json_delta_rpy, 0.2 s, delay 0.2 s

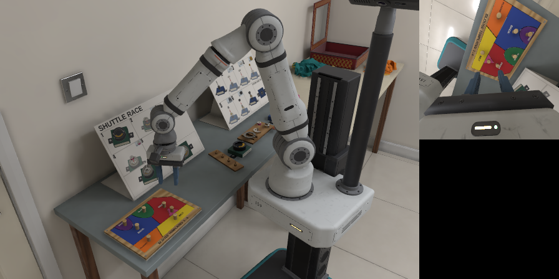R 403 -231 146, 1 -1 -100, 64 -77 1, 40. Base. Camera 906 549 844, -57 -64 -51, -74 67 -3

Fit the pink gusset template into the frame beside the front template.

{}
